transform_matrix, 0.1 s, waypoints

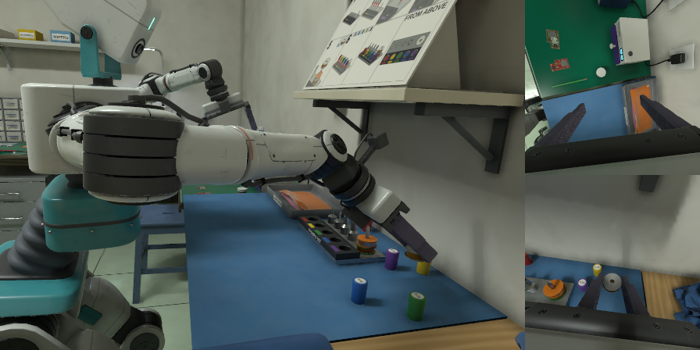R 589 -453 80, 76 -11 -64, -14 -99 1, 41. L 465 222 169, 37 -5 -93, 92 -13 37, 128. Base. Camera 111 -880 326, 37 91 -21, 93 -37 4
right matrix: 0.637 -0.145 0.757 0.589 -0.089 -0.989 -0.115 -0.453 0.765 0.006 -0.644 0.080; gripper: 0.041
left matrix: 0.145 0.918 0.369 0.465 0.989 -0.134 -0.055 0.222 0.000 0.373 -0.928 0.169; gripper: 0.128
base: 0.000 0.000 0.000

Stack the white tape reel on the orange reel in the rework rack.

right matrix: 0.639 -0.138 0.757 0.581 -0.087 -0.990 -0.107 -0.397 0.764 0.003 -0.645 0.094; gripper: 0.035
left matrix: 0.145 0.916 0.374 0.466 0.989 -0.135 -0.054 0.221 0.001 0.378 -0.926 0.169
base: 0.000 0.000 -0.001
